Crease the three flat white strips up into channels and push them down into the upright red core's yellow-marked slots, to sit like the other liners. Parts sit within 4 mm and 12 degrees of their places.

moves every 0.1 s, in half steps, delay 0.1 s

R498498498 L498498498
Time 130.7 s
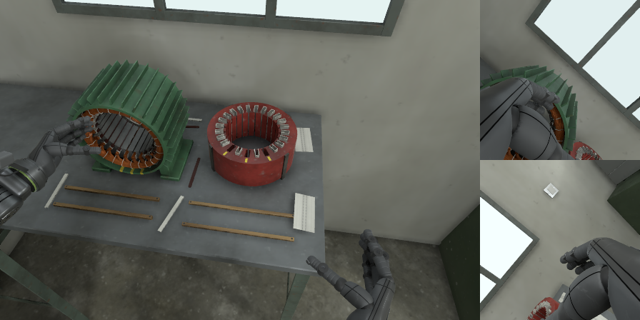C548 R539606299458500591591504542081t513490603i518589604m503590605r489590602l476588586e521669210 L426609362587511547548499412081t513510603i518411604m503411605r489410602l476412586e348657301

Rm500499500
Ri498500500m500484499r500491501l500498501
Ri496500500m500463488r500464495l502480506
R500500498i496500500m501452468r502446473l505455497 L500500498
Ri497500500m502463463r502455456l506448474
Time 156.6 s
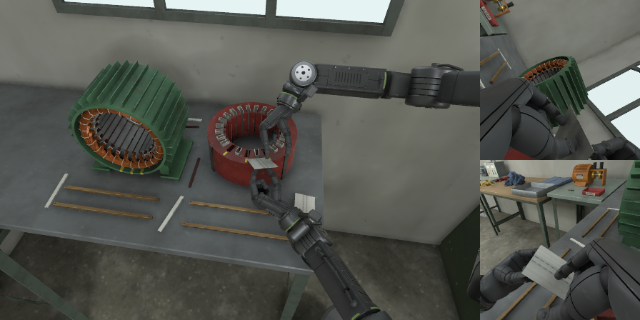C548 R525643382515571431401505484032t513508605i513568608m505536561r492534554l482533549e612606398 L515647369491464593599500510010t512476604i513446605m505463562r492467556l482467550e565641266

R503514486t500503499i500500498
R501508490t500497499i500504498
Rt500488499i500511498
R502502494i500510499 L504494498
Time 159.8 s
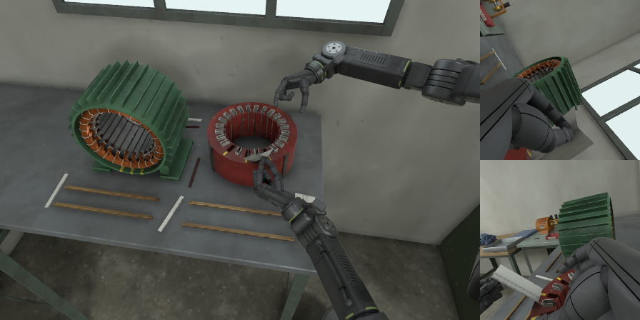C548 R534631415475550417403480517039t513503605i513574606m505537562r492534555l482533550e624605401 L517640371490465593599500510000t513465604i514457605m506463561r492466555l482467550e561641264

L501476488t502483493m500500497r500500498l501500498
Lm500500497r500500498l500500498
Lr500500498l500500498
Lm500500497r500500498l500500498
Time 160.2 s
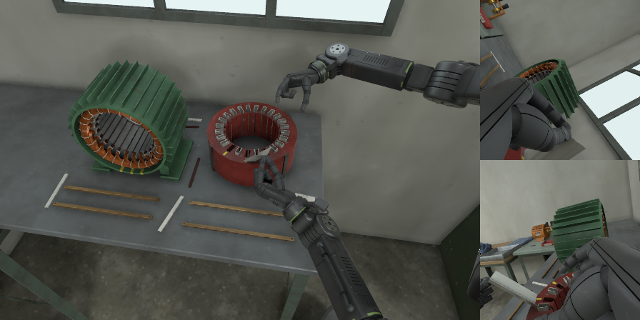C548 R535631416471548417405478520040t513503605i513575606m505537562r492534555l482533550e625606401 L517636370490465593599500510000t511463604i514457605m506463557r492466552l482467547e562642262

Lt502489496i502512495r500500498l500500498
Lt502498499i501503499m500500498r500500498
Rt500499500i500502500 Li501502499m500500498r500499498l500499498
R494494498502504496500 Lt501498499m499500500r500499499l500499499
R486490501503508488500t500499500 Lm500500501l500499500
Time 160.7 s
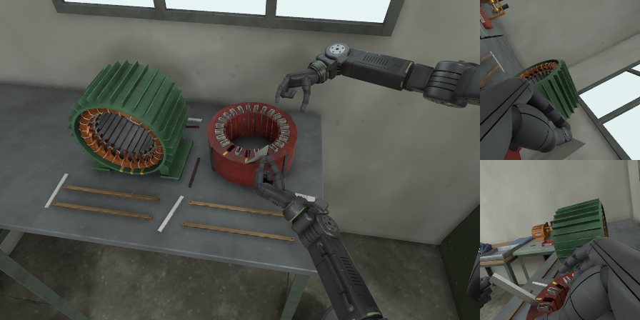C548 R535631416471548417405478520040t513503605i513575606m505537562r492534555l482533550e625606401 L517636370490464593599500510000t512465604i514456605m506463555r492466550l482467545e562642262

R476496507505514480500 Lm500500502r500499501
R465508510508520472500 Lm500500502l500500501
R457524516510524469500 Ll500500501
R451536519514528465500
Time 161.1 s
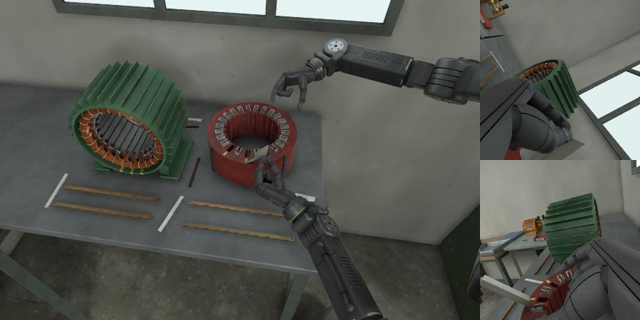C548 R531631418470553421405488528042t513502605i513576606m505537562r492534555l482533550e624603402 L517636370490464593599500510000t512465604i515456605m505463556r492465550l482466545e562642262

R450544525518532467500
R450544529520534469500 Lr499500501
R450542533524536473500
R450538537527536478500
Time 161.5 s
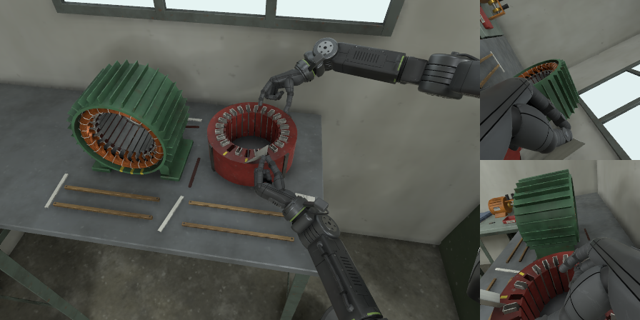C548 R524638422469564430409501541042t513502605i513576606m505537562r492534555l482533550e620602403 L517636370490464593599500510000t512465604i515456605m505463557r492465550l482466546e562642262

R448532541531536482500
R445524545535536486500
R443514545539534492500
R439504545540532500500e454480497
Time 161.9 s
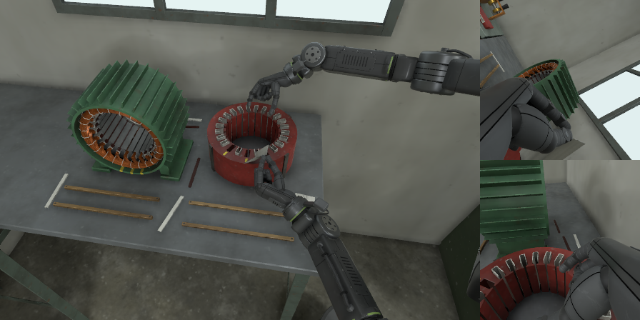C548 R515644430465577447419503559042t513502605i513576606m505537562r492534556l482533550e614599403 L517636370490464593599500510000t512465604i515456605m505463557r491465551l482466546e562642262

R436490540542528506500
R432478536543522512500
R428464526545516521500
R425452514545508527500
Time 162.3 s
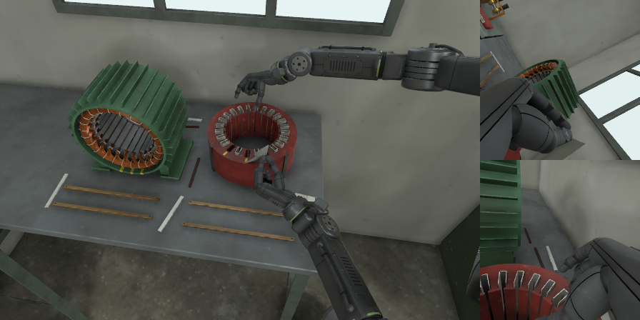C548 R504644438457586471430488570042t513502605i513576606m505537562r492534556l482533550e606596402 L517636370490464593599500510000t512465604i515456605m505463557r491465551l482466546e562642262

R424444498540498530500
R425440484538490530500
R429442472534486530500
R434444462530482528500
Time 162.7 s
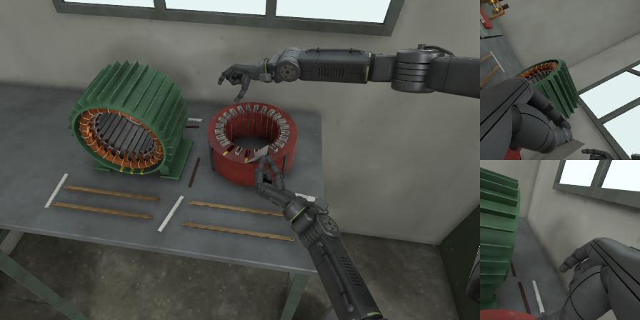C548 R492636440444582491434462565042t513502605i513576606m505537562r492534556l482533550e599596399 L517636370490464593599500510000t512465604i515456605m505463557r491465551l482466546e562642262

R440446455527478526500e452436501
R447448449525474525500
R453448441523468523500
R460454430519462519500
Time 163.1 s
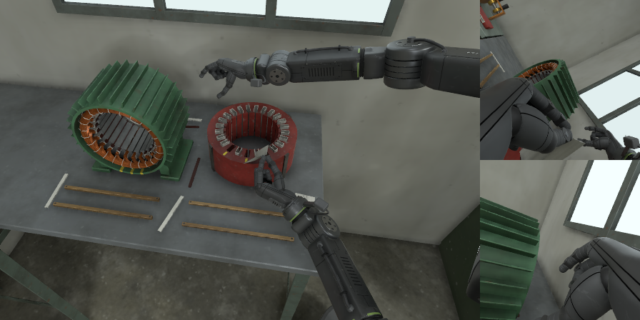C548 R480627433432573497435442550042t513502605i513576606m505537562r492534556l482533550e592589398 L517636370490464593599500510000t512465604i515456605m505463557r491465551l482466546e562642262

R465460418517456515500
R469468412515452511500
R473476408514452507500
R483486409512452501500
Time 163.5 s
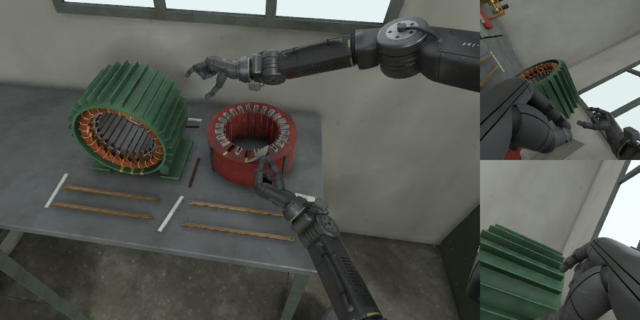C548 R473620420427567486432431525042t513502605i513576606m505537562r492534556l482533550e583579395 L517636370490464593599500510000t512465604i515456605m505463557r491465551l482466546e562642262

R491494409512452495500
R501502414511452491500
R507506416511452489500e469498474
R512512423509454484500e473506474
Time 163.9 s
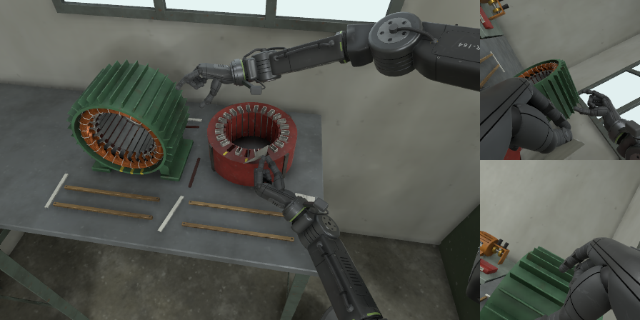C548 R471620405434570472427431501042t513502605i513576606m505537562r492534556l482533550e578577391 L517636370490464593599500510000t512465604i515456605m505463557r491465551l482466546e562642262

R518518427509456478500e475510477
R526524435509458474500e477508475
R531526442510460471500e477506475
R537528448512462469500e477504477
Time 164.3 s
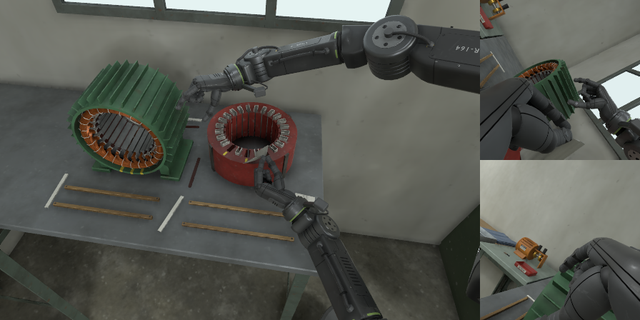C548 R473622395448577462423439481042t513502605i513576606m505537562r492534556l482533550e576577389 L517636370490464593599500510000t512465604i515456605m505463557r491465551l482466546e562642262

R541530454512464467500e479506475
R544530462514468465500e481504479
R548530471514470461500e483506475
R551530479516474459500e481504479
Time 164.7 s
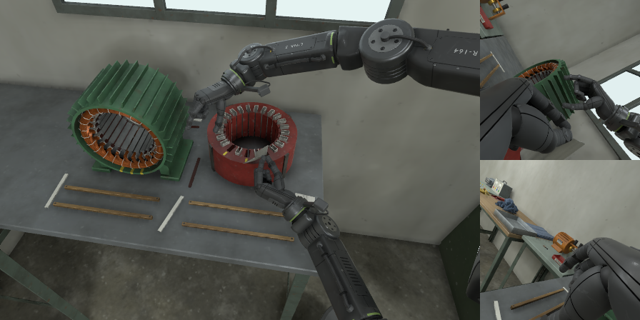C548 R480628387472587459419455461042t513502605i513576606m505537562r492534556l482533550e573578386 L517636370490464593599500510000t512465604i515456605m505463557r491465551l482466546e562642262

R555530485516476457500
R555528491518480457500
R556524497518482457500
R558522501520486457500
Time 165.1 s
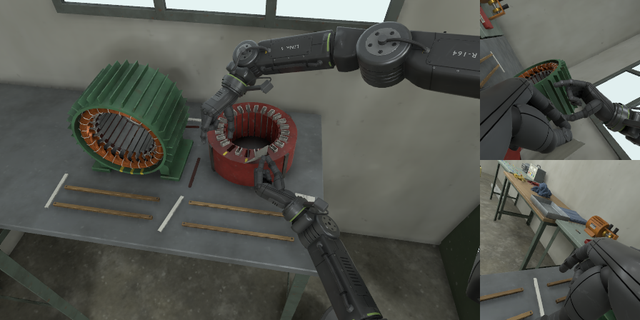C548 R489634385498594465418479447042t513502605i513576606m505537562r492534556l482533550e570578383 L517636370490464593599500510000t512465604i515456605m505463557r491465551l482466546e562642262

R558518507520488457500
R556516509520492459500e496496494
R550512509520494465500e498496502
R544510507518496471500
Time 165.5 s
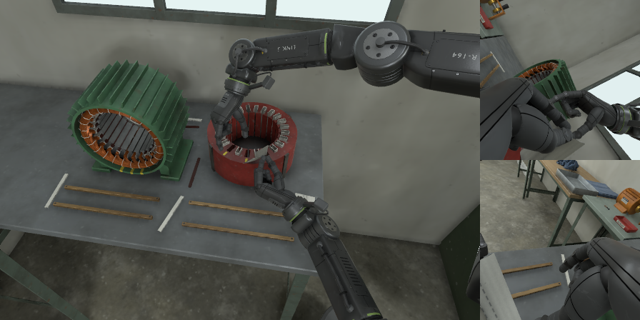C548 R498637387523594476420504440042t513502605i513576606m505537562r492534556l482533550e569576381 L517636370490464593599500510000t512465604i515456605m505463557r491465551l482466546e562642262

R536506504513498479500
hold
R514500499
hold
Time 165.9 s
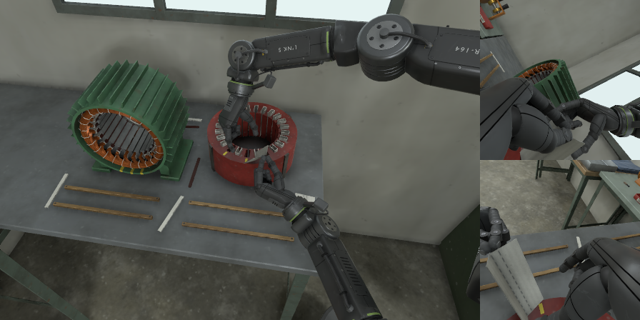C548 R504639389536592485423521440042t513502605i513576606m505537562r492534556l482533550e570574383 L517636370490464593599500510000t512465604i515456605m505463557r491465551l482466546e562641262

hold
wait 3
R504498496
R506498496
hold
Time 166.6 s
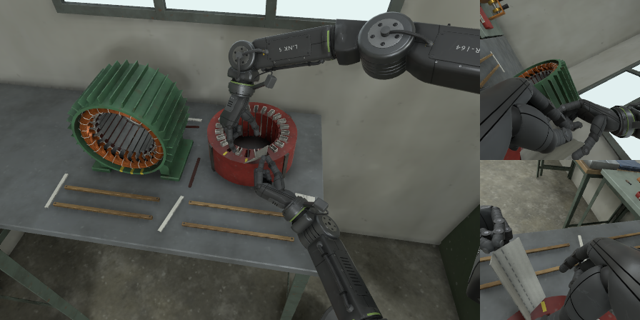C548 R505639389537592485423521440042t513502605i513576606m505537562r492534556l482533550e570574384 L517636370490464593599500510000t512465604i515456605m505463557r491465551l482466546e562641262

R506498496
hold
hold
hold
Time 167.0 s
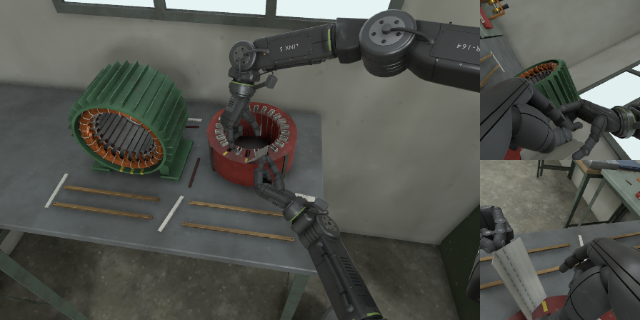C548 R505639389537592485423521440042t513502605i513576606m505537562r492534556l482533550e571573384 L517636370490464593599500510000t512465604i515456605m505463557r491465551l482466546e562641262

R511506489504498500500
R519514479506498500500e524488529
R526518471510496503500e534488542
R528520470t500501500i500499500e536494538
R526516473506498504500t500504500i500497500l500500499
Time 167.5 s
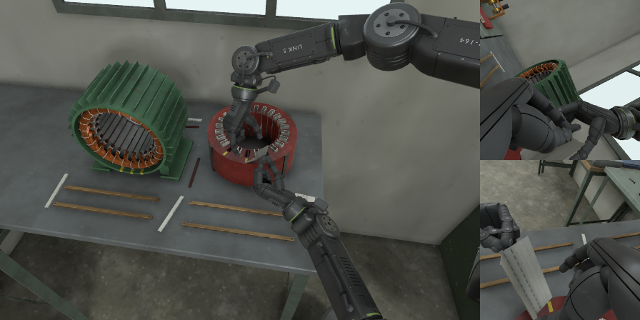C548 R507641386537592488423523440042t513502605i513576606m505537562r492534556l482533550e574571388 L516636370490464593599500510000t512465604i515456605m505463557r491465551l482466546e562642262

R521514477t500501500i500499500l501500500
R517512481t500503500i500498500
R513510487t500499500i500501500
hold
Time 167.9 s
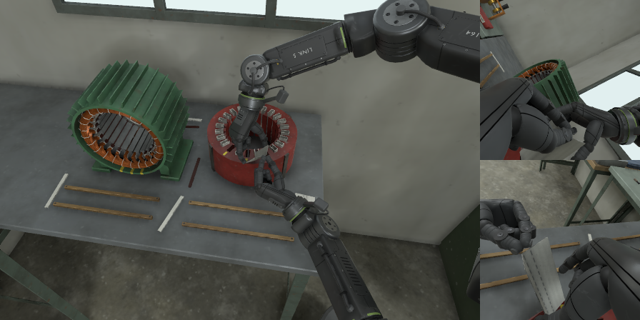C548 R511644383535593490423523440038t513505605i513574606m505537562r492534556l483533550e579569393 L517636370490464593599500510000t512465604i515456605m505463557r491465551l482466546e562642262

hold
R502498496
Rt500502500i500499500
Rt500504500i500496500
hold
Rt500504500
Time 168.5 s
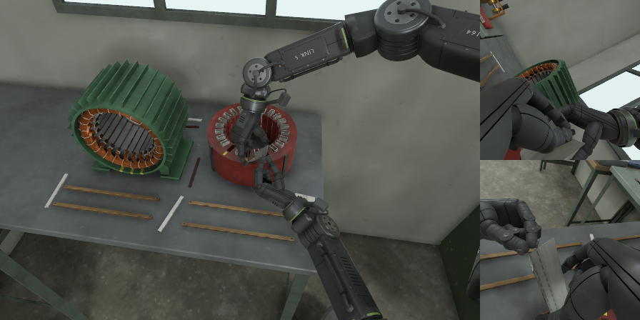C548 R511645382535593490423523440036t513506605i513573606m505537562r492534556l483533550e579569394 L517636370490464593599500510000t512465604i515456605m505463557r491465551l482466546e562642262

Rt500503500i500497500
Rt500499500i500500499
Rt500504500i500495500m500500499r500500499l500500499
Rt500501500i500499500m500500499r499500500l499500500
Rt500504500i500496500r500500499
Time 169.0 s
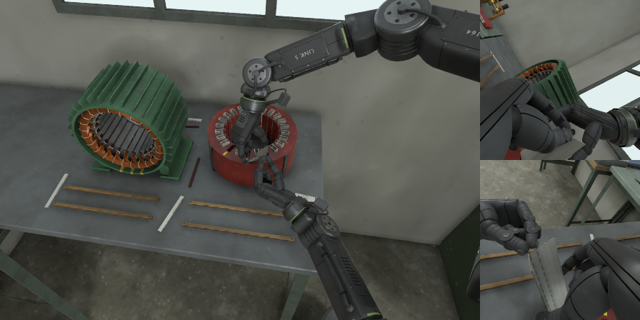C548 R511645382535593490423523440032t513508605i513570605m505537562r492534555l483533550e579569394 L517636370490464593599500510000t512465604i515456605m505463557r491465551l482466546e562642262

Rt500508499i501492499m500500498r500500498l500500499
Rt500509499i501490499m500500497l501500498
R502498500t500509499i500491499r500500497
R500496500t500507499i500494499m500500497l501500498
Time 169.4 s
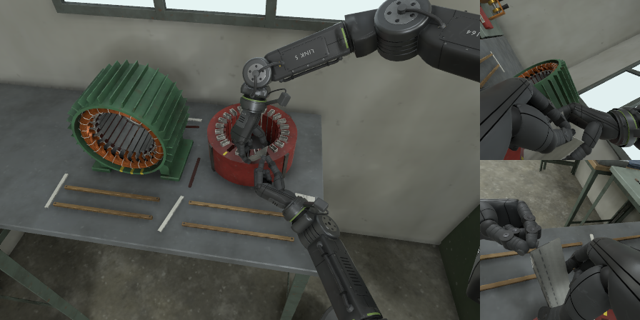C548 R511645382535593490423523440022t513515604i513562605m505537560r492534554l482533549e579569394 L517636370490464593599500510000t512465604i515456605m505463557r491465551l482466546e562642262

R500492502t500503500i500498500m500500497r500500498l500500498
R500490502i500499500r500500498l500500498
R500490504t500501500r500501499l500501499
R500490504i500498500l500501499
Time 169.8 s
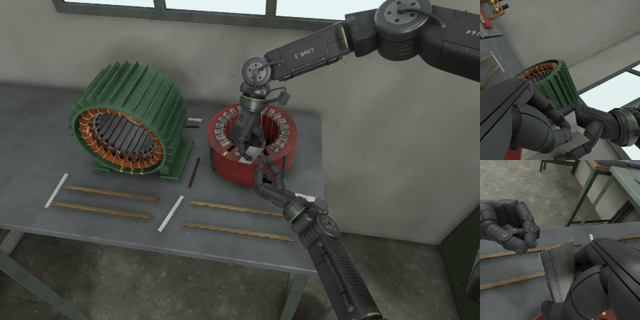C548 R511644383535593490423523440015t513520604i513558604m505537557r492534551l482533547e579569394 L517636370490464593599500510000t512465604i515456605m505463557r491465551l482466546e562642262

R500488506t500502500m500500501
R500486506t500502500
R500486506i500498500
R498486506t500503500
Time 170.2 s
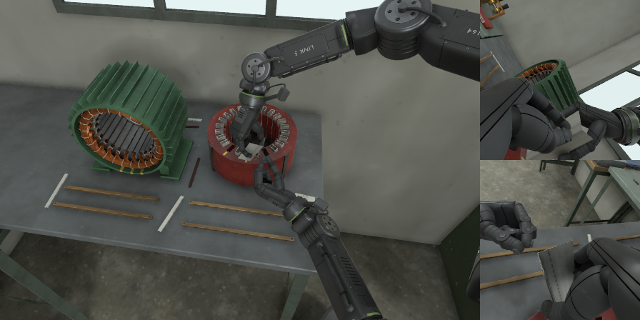C548 R511642384535593490423523440014t513521604i513557605m505537557r492534551l482534546e579568394 L517636370490464593599500510000t512465604i515456605m505463557r491465551l482466546e562642262

Ri500497500
hold
Rt500502500
R502498498t500502500i500497500
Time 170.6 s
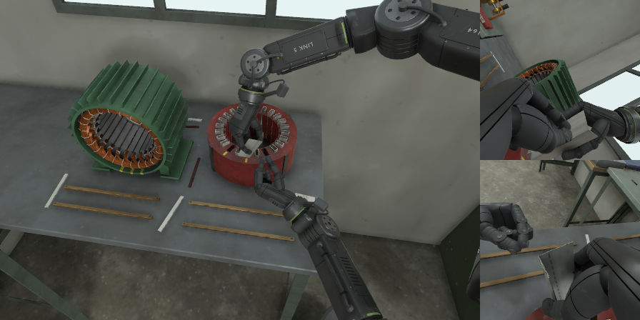C548 R510641385535593490423523440011t513523604i513555605m505537557r492534551l482534546e579568393 L517636370490464593599500510000t512465604i515456605m505463557r491465551l482466546e562642262

Rt500503500
hold
Rl500500501
R502498498t500501500m500500501r500500501
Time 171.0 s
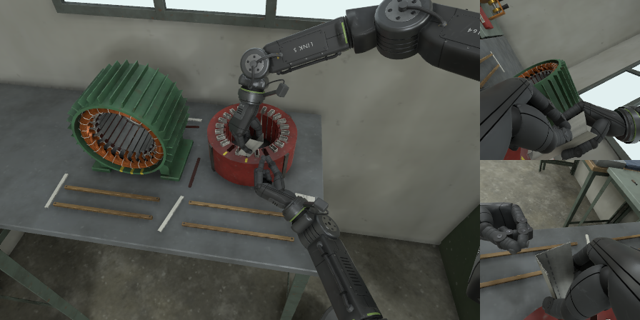C548 R510641385535593490423523440008t513524604i513554605m505537557r492534551l482534546e579568393 L517636370490464593599500510000t512465604i515456605m505463557r491465551l482466546e562642262

Rm500500502
Rt499500500i500499500r500500502l501499501
Rm500500502l501499502
R500498498
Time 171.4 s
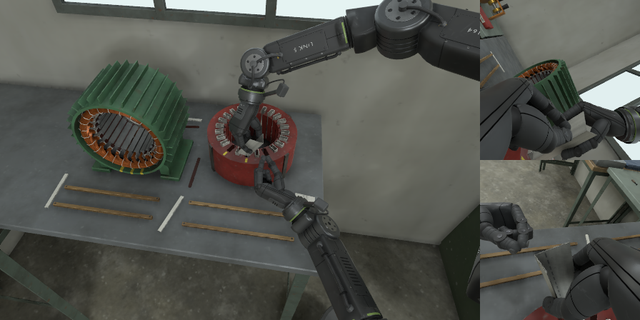C548 R510641385535593490423523440008t513525604i513554605m505536559r492534552l482534547e579568393 L517636370490464593599500510000t512465604i515456605m505463557r491465551l482466546e562642262

Rr500500501l500500501
Rm500500501
R502500498
R504500496506502498500m500500501r500500501 L500504500498500500500t500499499i500501500m500500501l501500501
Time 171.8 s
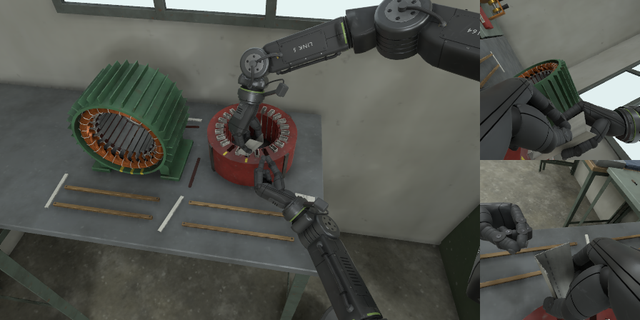C548 R510641385535593490423523440008t512525604i513554605m505536560r492534553l482533548e579568393 L517636370490464593599500510000t512465604i515456605m505463557r491465551l482466546e562642262

R508502492514504495500l500500501 L498510502494500500500t500505500i499496501m500501503r500500501
R511504491520508493500 L498518506490500499500t501511500i499490500m500500505r501502503l500500502
R511506489525510491500m500500501 L496522506488500499500t501512500i499488500r500501504l500500502
R513508487527510490500e494476494 L496524506486500497500i499491500m500500503r500501503l500500502
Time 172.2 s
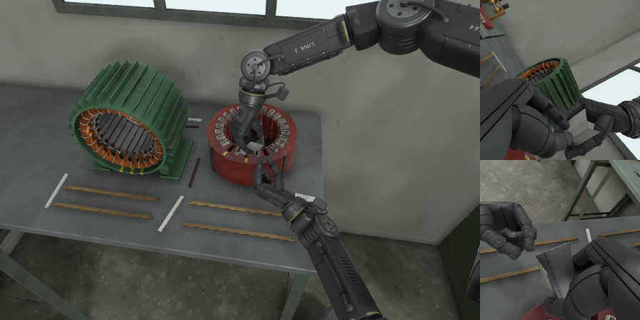C548 R511642384538593496423529444008t512524604i513554605m505536561r492534554l482533549e579566393 L516638370490468594599500510002t512471604i514451606m505463560r492466553l482466547e562641262

R513506487529510490500e494480494 L494524506486500497500
R513506487529510490500t501500500e494488494 L496520506488500497500r500500501l500500501e496500504
R511506487527510491500e492488492 L498512504492500500500t500500501
R511508487527510491500e491490489
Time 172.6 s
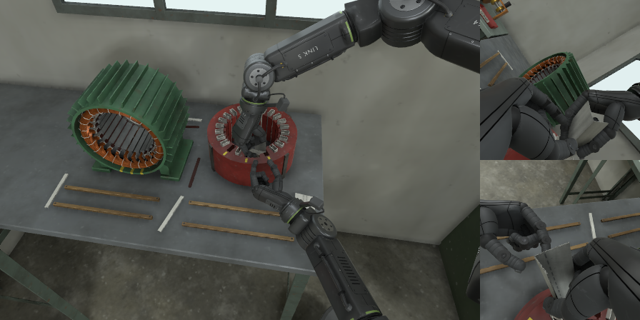C548 R513643383544589509422543455008t513524604i513554605m505536561r492534554l482533549e578561392 L515643372490475596599500510011t513478604i513444606m505464562r491466555l482466549e562642263

R511508487527510491500e489496489
R511504489522508493500e487496489
R506502492e492502494
R504500494508502498500
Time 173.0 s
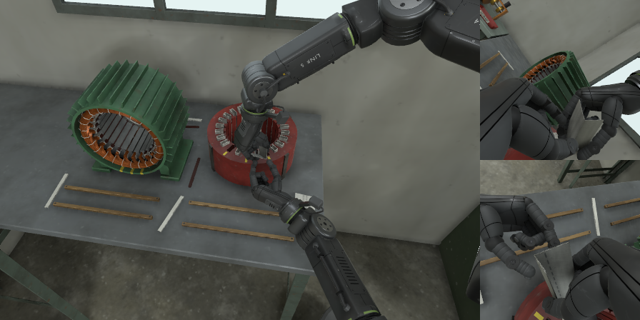C548 R515644382548586518422551465008t513524604i513554605m505536561r492534554l482533549e577560391 L515643372490476596599500510011t513477605i513444606m505464562r492466555l482466549e562642263

L502498498
hold
hold
hold
hold
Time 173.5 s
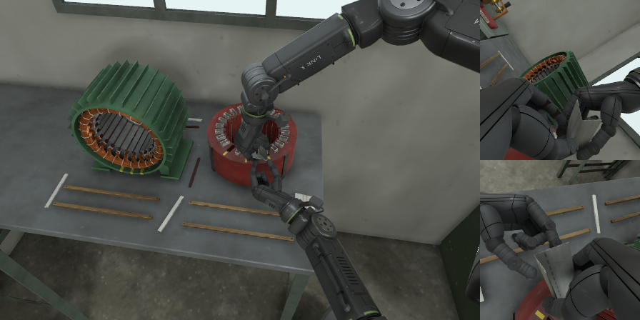C548 R515644381548585520422552466008t513524604i513554605m505536561r492534554l482533549e576560391 L515643372490476596599500510010t513477605i513444606m505464562r492466555l482466549e562642263

Lt500499500
L502498500
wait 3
R500506498498498498500
R500512498496496496500
R500514498496494496500
